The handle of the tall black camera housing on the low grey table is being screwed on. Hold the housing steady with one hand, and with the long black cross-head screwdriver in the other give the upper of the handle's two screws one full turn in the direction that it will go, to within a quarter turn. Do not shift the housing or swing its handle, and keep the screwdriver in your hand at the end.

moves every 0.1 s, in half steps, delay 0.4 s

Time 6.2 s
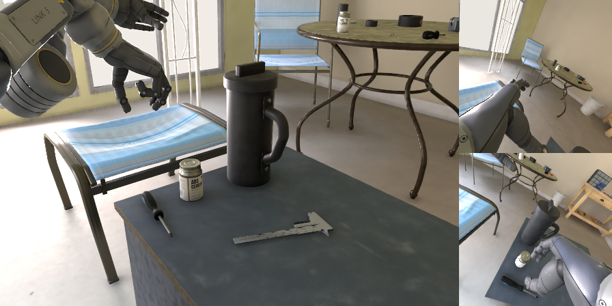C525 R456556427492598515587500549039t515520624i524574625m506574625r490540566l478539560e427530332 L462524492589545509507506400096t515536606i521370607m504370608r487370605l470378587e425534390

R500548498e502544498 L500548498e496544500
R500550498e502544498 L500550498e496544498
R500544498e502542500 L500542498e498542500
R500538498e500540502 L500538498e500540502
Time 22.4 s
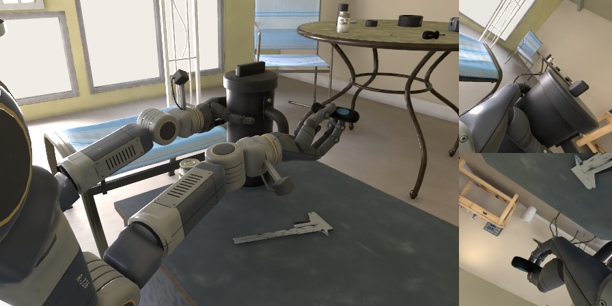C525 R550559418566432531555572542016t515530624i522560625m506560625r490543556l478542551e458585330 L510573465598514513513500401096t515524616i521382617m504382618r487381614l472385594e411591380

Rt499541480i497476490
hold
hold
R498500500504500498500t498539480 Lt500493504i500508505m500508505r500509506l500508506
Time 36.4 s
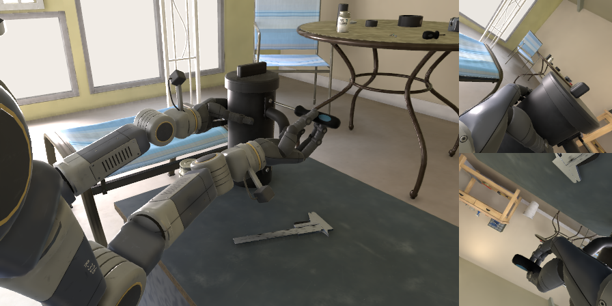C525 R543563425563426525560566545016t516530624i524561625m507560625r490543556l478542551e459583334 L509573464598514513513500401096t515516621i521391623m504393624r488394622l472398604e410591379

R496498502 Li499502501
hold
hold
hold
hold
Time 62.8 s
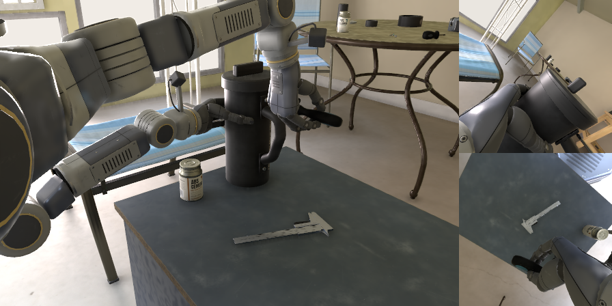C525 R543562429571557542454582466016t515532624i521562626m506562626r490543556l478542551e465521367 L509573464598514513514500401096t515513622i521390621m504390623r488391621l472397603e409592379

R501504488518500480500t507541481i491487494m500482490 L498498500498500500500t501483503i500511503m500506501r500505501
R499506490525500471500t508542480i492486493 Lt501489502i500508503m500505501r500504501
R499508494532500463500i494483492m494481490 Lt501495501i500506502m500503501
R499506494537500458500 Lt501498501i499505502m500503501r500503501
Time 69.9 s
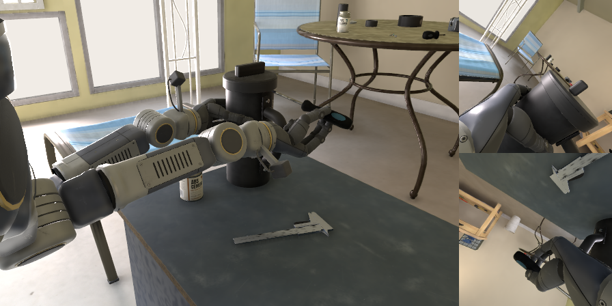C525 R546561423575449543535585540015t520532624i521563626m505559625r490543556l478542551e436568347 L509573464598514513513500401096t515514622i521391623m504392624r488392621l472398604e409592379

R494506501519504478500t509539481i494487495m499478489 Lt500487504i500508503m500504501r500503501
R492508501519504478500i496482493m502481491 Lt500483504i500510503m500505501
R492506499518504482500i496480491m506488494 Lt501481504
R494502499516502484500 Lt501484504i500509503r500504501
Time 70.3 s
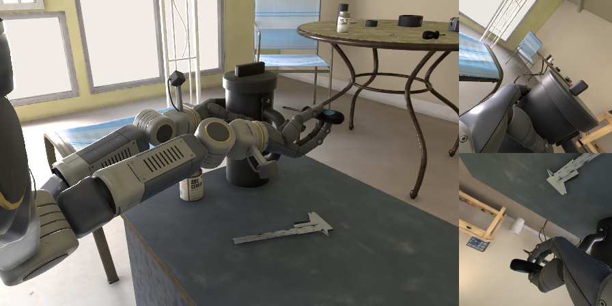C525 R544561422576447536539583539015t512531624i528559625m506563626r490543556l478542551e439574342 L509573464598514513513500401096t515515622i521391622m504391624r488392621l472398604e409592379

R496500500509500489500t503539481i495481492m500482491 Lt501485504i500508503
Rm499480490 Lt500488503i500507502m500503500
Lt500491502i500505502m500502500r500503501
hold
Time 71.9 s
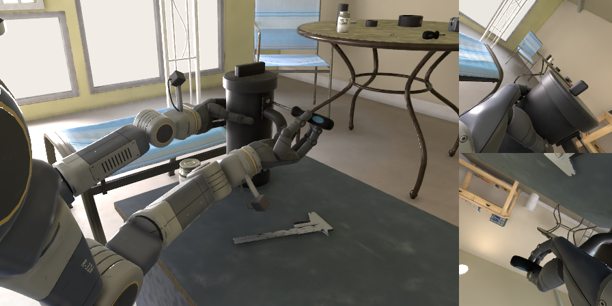C525 R540563425559421519561559553016t516531624i527561625m509562626r490543556l478542551e459583334 L509573464598514513513499401096t515515622i521391623m504391624r488393622l472398604e409592379

R500498496 Lt500496501i500504502m500502501
R501498494 Lt500496501i500503501
R501500494502498502500 Lt500492502i500505501
R496502496504496502500t506538481i494480492m497479489 Lt500489503i500506502m500503500r500503501
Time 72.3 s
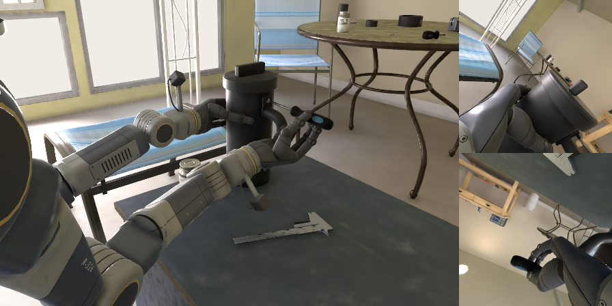C525 R540563425559421519561559553016t516531624i526561626m508562626r490543556l478542551e458583334 L509573464598514513513500401096t515514622i521391622m504391624r488392621l472398604e409592379

R494500499504496500500 Lt500487503i500507502
R496498502 Lt501483504i500508503m500504501r500504501
Rt504539481m494478488
Lt500486504m500504501
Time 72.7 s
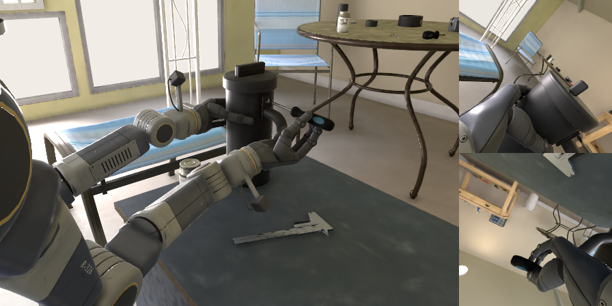C525 R540564424559422519560559554016t516531624i526561626m508561625r490543556l478542551e458583334 L509573464598514513513499401096t515515622i521392622m504391624r488393621l472398604e409592379

Ri496479491m496480489 Lt500490502i500506502m500503500r500503501
Rm499484492 Lt500493502i500504502m500502500
Rt502539481m501486493 Lt500496501i500503501m500501500r500502501
R500498498500502500500 Lt500497501
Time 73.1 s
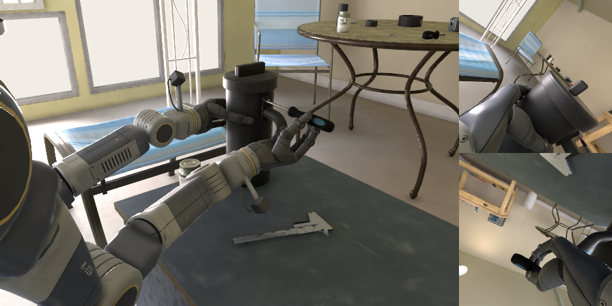C525 R539564424559422519560558556016t519530624i524562626m507560625r490543556l478542551e458584333 L509573464598514513513499401096t515514622i521391623m504392625r488393622l472398604e409592379

R500498498498504500500 Lt500497501i500504501r500501500
R500498498498504500500t502539481i494480492m499482491 Lt501494502i500505502m500502501
R500498496500504500500 Li499504501
R500498496500504500500 Li499503501
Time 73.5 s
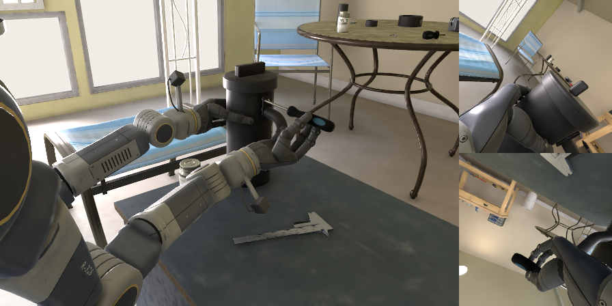C525 R539564424559422518560558555015t519530624i527561626m505560625r490543556l478542551e458584333 L509573464598514513513499401096t515515622i521389622m504392624r488393622l472398604e409592379

R500498498498504500500
R500498500498506502500 Lt501494502
Li500502500
R500498500500502500500 Lt501495502
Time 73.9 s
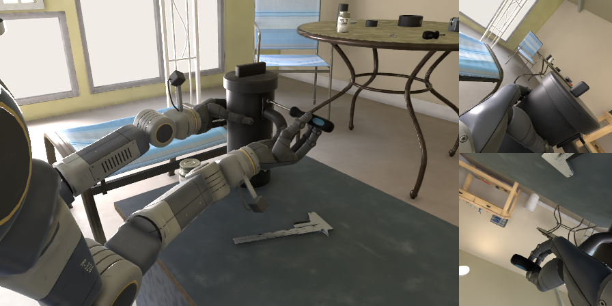C525 R539564424560422517561559553016t518530624i527561626m507561625r490543556l478542551e458583334 L509573464598514513513499401096t515517621i521391623m504393625r488394622l472398604e409592379

Lm500499500
hold
Lt501494502
Li500501500
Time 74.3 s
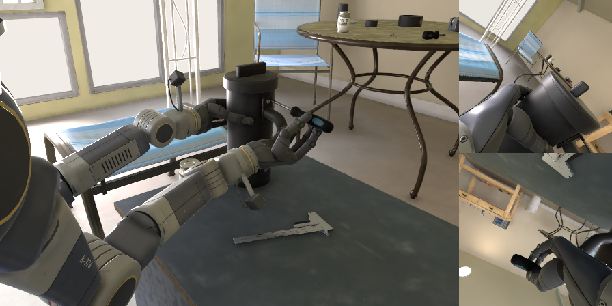C525 R539564424561422516562560551016t518530624i527561626m507561626r490543556l478542551e458582336 L509573464598514513513499401096t515517621i521391623m504393625r488394622l472398604e409592379

R501498494
R501498490
R497498492498502498500 Lt500495502
R493498493
R492498497498502498500
R494498499
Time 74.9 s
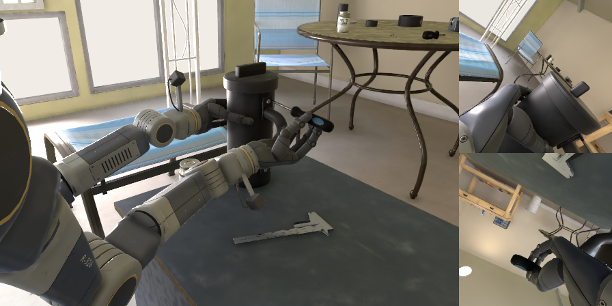C525 R540564424561422516563559550016t517530624i527561626m507561626r490543556l478542551e458582336 L509573464598514513513499401096t515518621i521391623m504393625r488394622l472398604e409592379

R496498502500500500500i493479491m498481490
hold
hold
hold
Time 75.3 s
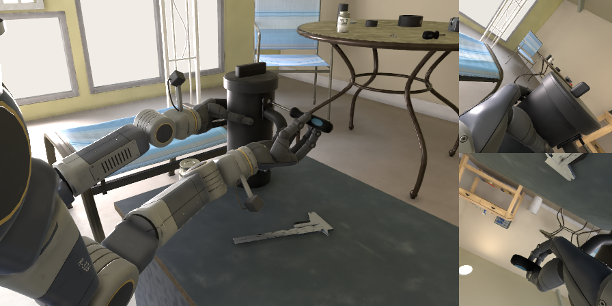C525 R539564423560422516564559549016t517530624i527561626m507561626r490543556l478542551e457583335 L509573464598514513513499401096t515519620i521391623m504393625r488394622l472398604e409592379

R495498506 L503498494
R493498511498498500500 L505498492
R491496509493498505500i496477490m501482490
R489492505488498515500
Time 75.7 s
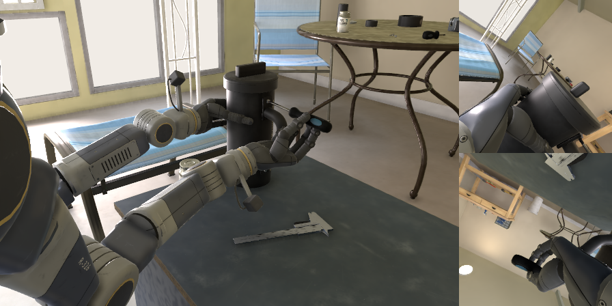C525 R539564423560422516564559548016t516531624i525562626m504561626r490543556l478542551e457583335 L509573464598514513513499401096t515519620i521391623m504393625r488394622l472398604e409592379

R488492503483498522500
R492492501481498526500t501540481i489482492m503484492 Li500502501
R492490501481498528500
R492490501479498530500t501540480i490481491
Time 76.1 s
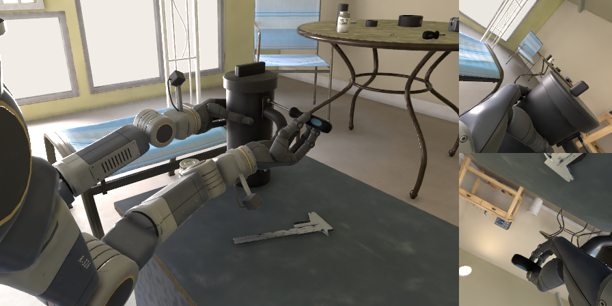C525 R539564424562423518563562547015t517531624i527561626m503560625r490543556l478542551e456582336 L509573464598514513514499401096t515517621i521389622m504392625r488393622l472398604e409592379

R492490501479498530500t501538481i495477489m499481490 Lm500501500
R492490499479498530500
R494490499481500530500t500537482i497475489e446426548
R496492500481500530500i495477490e458420550
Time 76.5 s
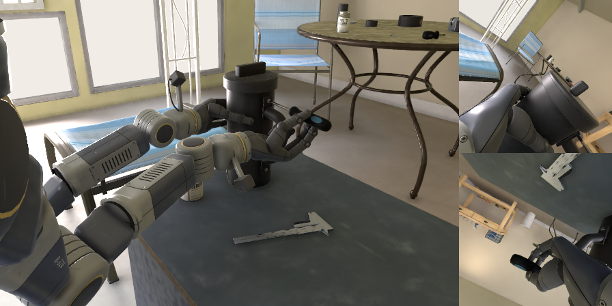C525 R538563424575439527550578538016t518531624i525562626m506561625r490543556l478542551e446580337 L509573464598514513514499401096t515517621i521389622m504391625r488393621l472398604e409592379

R496492500479500530500e475422545
R496490500479498530500e487426541
R498490496481500530500t499540480i493482492
R500492496481500530500
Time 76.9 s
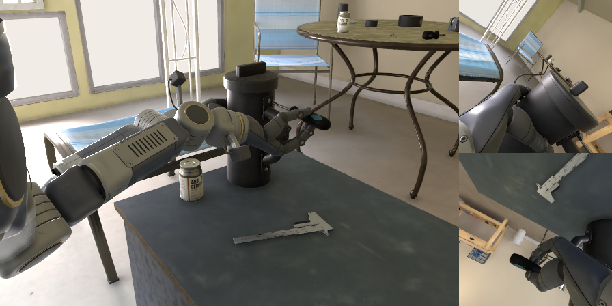C525 R537562424585462535531592525016t520530624i524561625m511560625r490543556l478542551e433567346 L509573464598514513513499401096t515516622i521389622m504391625r488392621l472398604e409592379

R500492498479500530500
R500492498479500530500
R502492498479500530500
R502490498481500530500
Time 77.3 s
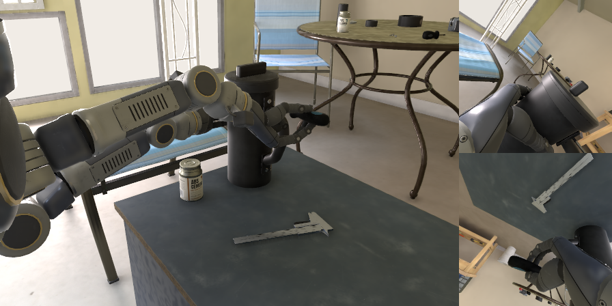C525 R537562424591488540509599510016t519529625i529559625m511560625r490543556l478542551e429551355 L509573463598514513513499401096t515516622i521389622m504391625r488392621l472398604e410592379

R502490498481500528500
R502492500479500528500
R504492500479500528500
R504492500481500528500
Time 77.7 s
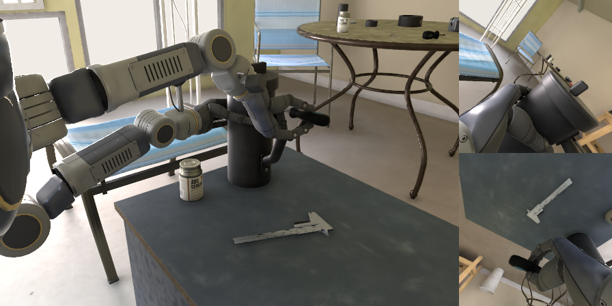C525 R537562424590515540486599494016t518529624i526559625m510560625r490543556l478542551e434537362 L509573463598514513513499401096t515516622i521389622m504391625r488392621l472398604e410592379

R504492500481500530500
R504492500481500528500t502540480m495481490
R504492498483500524500
R502494498488500519500t505540480i494483493m494479489
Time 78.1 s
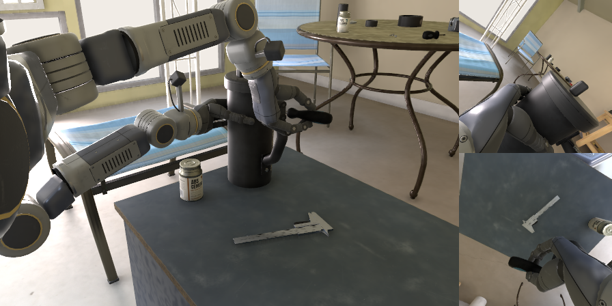C525 R537561424585538536467593481016t517529624i526559625m510561625r490543556l478542551e446526366 L509573463598514513513499401096t515516622i521389622m504391625r488392621l472398604e410592379

R503496494493500509500 L498498500
R505498491500498502500 L496498502
R503500488507498493500i497480492
R501502490512500485500 L498498502
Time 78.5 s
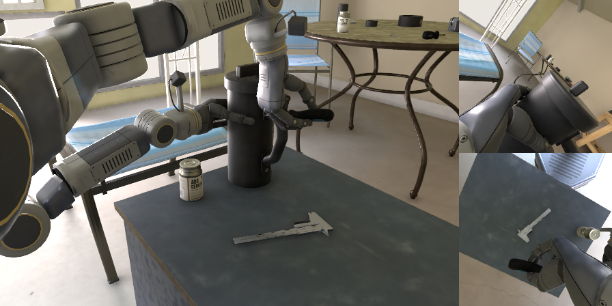C525 R538560424573562528447578467016t515530624i526559625m511562625r490543556l478542551e463517367 L509573463598514513513499401096t515516622i521389622m504391625r488392621l472398604e410592379

R499504492515500477500
R497506494519502472500
R494506495521502470500
R496504496519500470500
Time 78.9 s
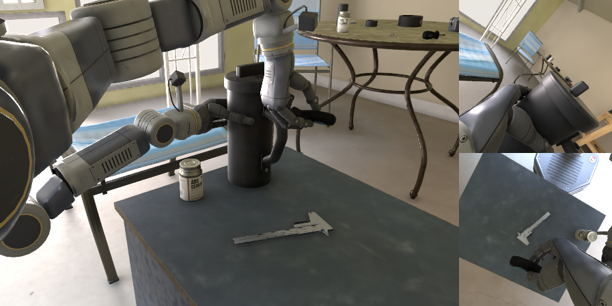C525 R539560423571565527444575465016t516530624i523561625m508561625r490543556l478542551e464517367 L509573463598514513513499401096t515517621i521389622m504392625r488393621l472398604e409592379

R496504496519500470500
R496506496521500472500
R498506498521500472500
R498506498519500470500
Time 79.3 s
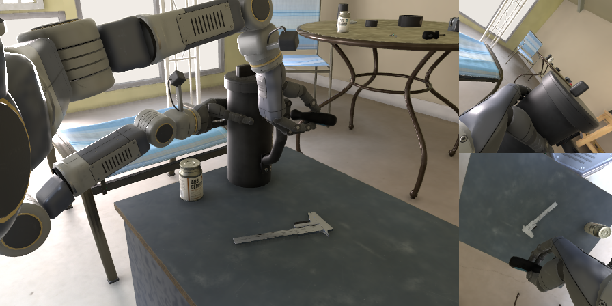C525 R539561422583544535461589477016t517530624i526560625m508561625r490543556l478542551e448524367 L509573464598514513513499401096t515517621i521389622m504392625r488393621l472398604e409592379

R498506498519502470500
R498506498521502472500
R500508498519500472500
R500508498519500470500
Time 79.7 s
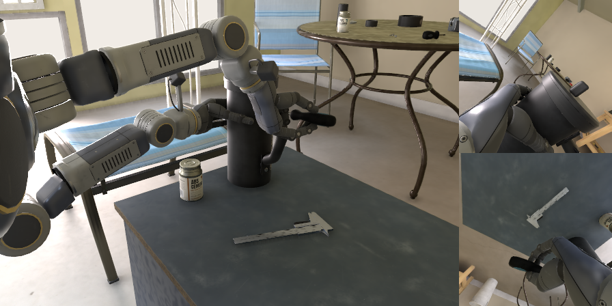C525 R538561422590520540482598492016t517530624i526560625m508561625r490543556l478542551e435534363 L509573464598514513513499401096t515517621i521389622m504392625r488393621l472398604e409592379

R500506498521500470500
R502506498521500470500
R502506500519500472500
R502506500519500472500
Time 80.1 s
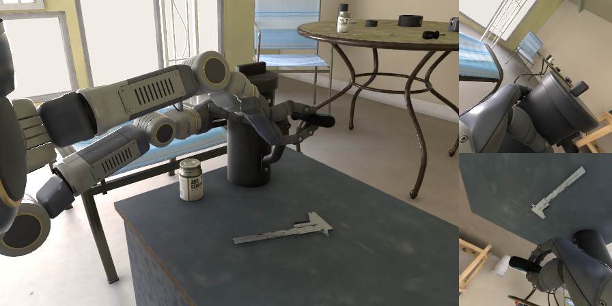C525 R538562422592496540502600505016t517530624i526560625m508561625r490543556l478542551e429547357 L509573464598514513513499401096t515517621i521389622m504392625r488393621l472398604e409592379

R502506500521502470500
R502506500521500470500
R502506500521500472500
R504506500521500472500
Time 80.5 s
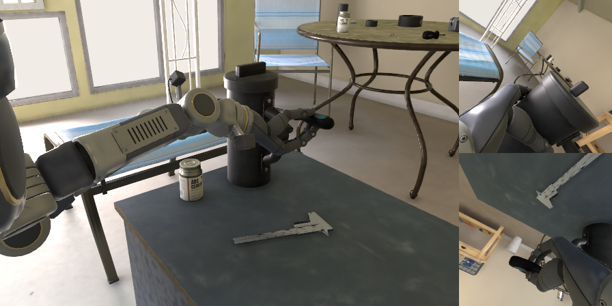C525 R539563422588470537524595521016t517530624i526560625m508561625r490543556l478542551e431563349 L509573464598514513513499401096t515517621i521389622m504392625r488393621l472398604e409592379

R504506500521500472500
R504506500521500472500
R502504500519498476500
R502500500514498481500
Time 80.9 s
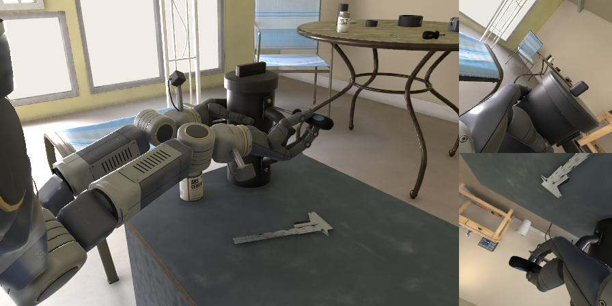C525 R539563423577443529546581535016t517530624i526560625m508561625r490543556l478542551e442578339 L509573464598514513513499401096t515517621i521389622m504392625r488393621l472398604e409592379

R500498500507500489500
R500498500502500496500
hold
hold
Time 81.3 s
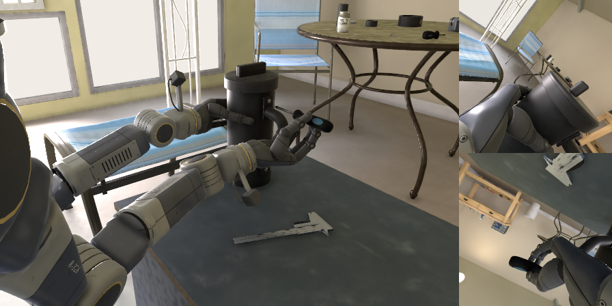C525 R539564423563425520561564546016t517530624i526560625m508561625r490543556l478542551e454583335 L509573464598514513513499401096t515517621i521389622m504392625r488393621l472398604e409592379

R500496500504494502500 Lt501492502i500504501m500502500r500502500
R502496502508490503500 Lt501486503i499507502m500504500r500502501
R504496502508488503500 Lt501480505i499510503m500506501r500503501
R502498504508488503500 Lt501474504i499512503m500509501r500505501
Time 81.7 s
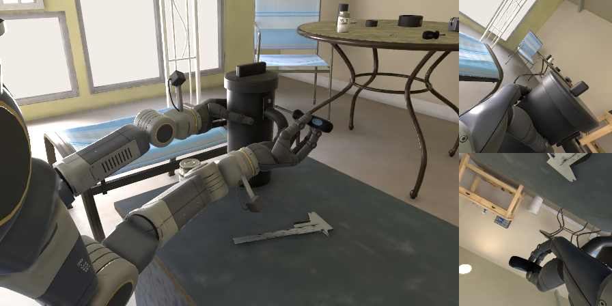C525 R539564423559421517564559548016t517530624i526560625m508561625r490543556l478542551e457583335 L509573464598514513513499401096t515517621i521389622m504392625r488393621l472398604e409592379

Lt501467504i500516504m500511501r500507502
R500498500 Lt501467504
Lt501471504i500513503m500509501r500505501
Lt500481504i500508503m500506501r500503501
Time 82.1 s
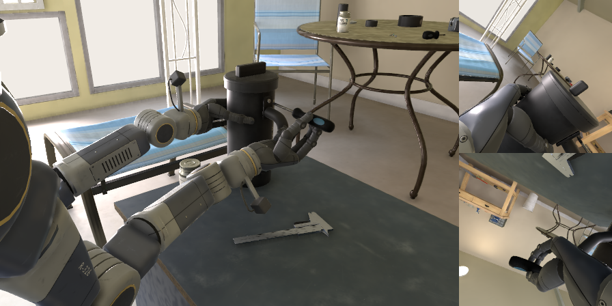C525 R540564424560422518559558556016t517530624i526560625m508561625r490543556l478542551e458584334 L509573464598514513513500401096t515514622i521392623m504392625r488393622l472398604e409592379

Lt500489503i500505502m500504501r500502501
R498496498502498500500 Lt500493502i500504501m500504501r500502501
R496494500502494500500 Lt500495502i500503501m500503501
R496496502 Lt500496501i500501500
R496498502 Lt500496501m500502500
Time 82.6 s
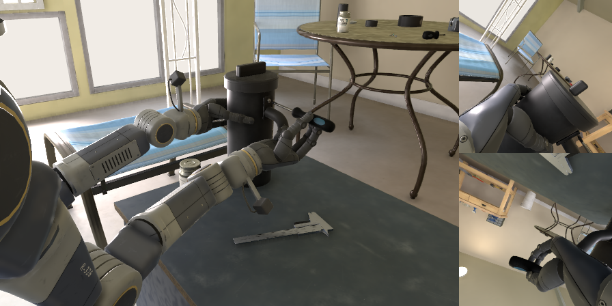C525 R540564424560422518558558557016t517530624i526560625m508561625r490543556l478542551e458584333 L509573464598514513513500401096t515513622i521391623m504392624r487392621l472398604e409592379

Lt500490503i500503502m500505501r500504501
Lt500481504i500508503m500507501r500505501
Lt500470505i500514504m500510502r500506501
R500498500 Lt501469504m500510501
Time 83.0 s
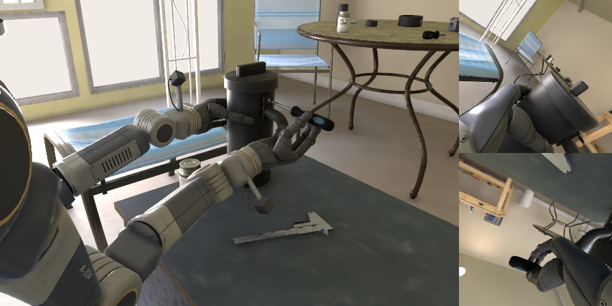C525 R539563424559422519556557559016t517530624i526560625m508561625r490543556l478542551e458584332 L509573464598514513513499401096t515515622i521391622m504392625r487393622l472398604e409592379

Lt501472504r501506502
Rt504540480m497480490 Lt500481504i500509503m500507501r501504501
R500498498 Lt500489503i500505502m500505501r500503501
R500498496498502498500 Lt500493502i500503501m500504501
R500498498 Lt500495502i500502501m500503501r500502501
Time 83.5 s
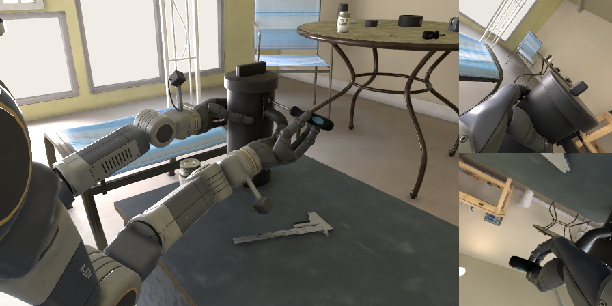C525 R539563425559422519556557559016t517530624i526560625m508561625r490543556l478542551e458584333 L509573464598514513513500401096t515513622i521392623m504392625r487393622l472398604e409592379

R498498500 Lt500496501i500501500
R498498500 Lt500496501m500502500r500502500
Rt503540480m499481491 Lt500491502i500504501m500504500r500504501
Lt500484504i500507503m500507501r500505501
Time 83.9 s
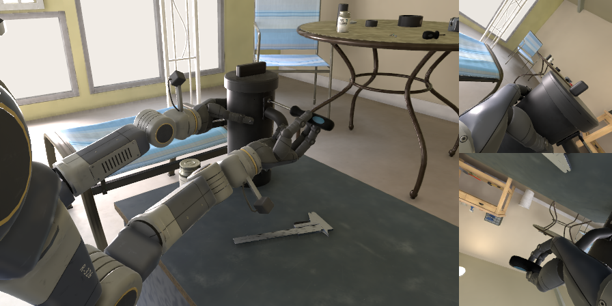C525 R539563425559421519557557559016t517530624i526560625m506561625r490543556l478542551e458584333 L509573464598514513513500401096t515514622i521391623m504392625r487393622l472398604e409592379

Lt500475504i499512503m500510501r500506501
Lt500481504i499509503m500507501r500504501
Lt500487503i500506502m501505501r500503501
R500498500498502500500 Lt500493502i500502501m501503501
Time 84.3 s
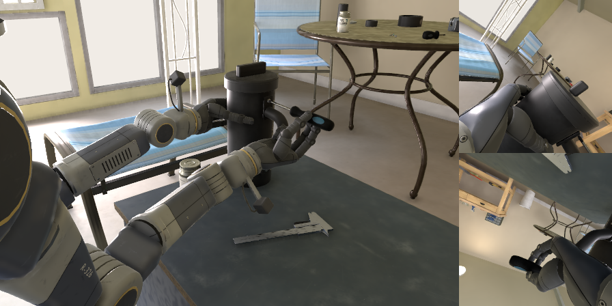C525 R539564425559421519558557558016t518530624i526560625m506561625r490543556l478542551e458584333 L509573464598514513513499401096t515515622i521391623m504392625r487393622l472398604e409592379

R500498498496504500500 Lt500496501i500502500r501502501
R500498498498504500500 Lt500497501i500502500m500503500
R498496500 Lt500498501i500501500
R498496502500502500500 Lm500502500r500502500
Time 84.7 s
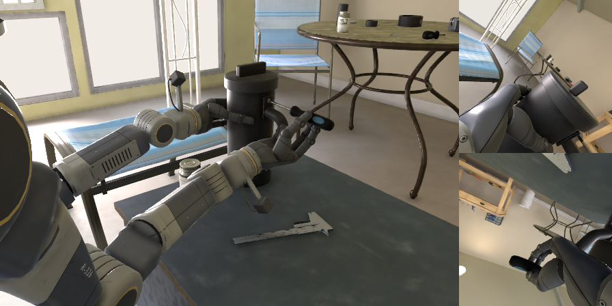C525 R539563425559421519558557558016t518530624i526560625m506561625r490543556l478542551e458584333 L509573464598514513513500401096t515513622i521391623m504392625r487393622l472398604e409592379

Lt500495502i500501501m500503501r500503501
Lt500484503i500507502m500506501r500504501
Lt500474505i500513504m500510502r500506501
Lt500473504i500514504m500511501r500507501
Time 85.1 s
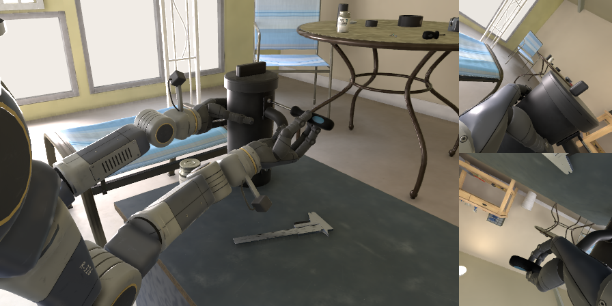C525 R539563425559422519559558556016t518530624i526560625m506561625r490543556l478542551e458583334 L509573464598514513513499401096t515515622i521391622m504392624r488393622l472398604e409592379

R498500502500498500500 Lt500470504i499516505m500513502r500508502
R497502508500496500500 L503498494t500476504i500512504m500511502r500506502
R495500509498496504500 Lt500482503i500510503m500508501
R493496507493496511500t501539481i494480491 Lt500487503i500509503m500507501r500505501
R492494503486498519500 Lt499490502i500508502m500506501
R490492501481500524500 L505498492t499492502i500507502r501506501
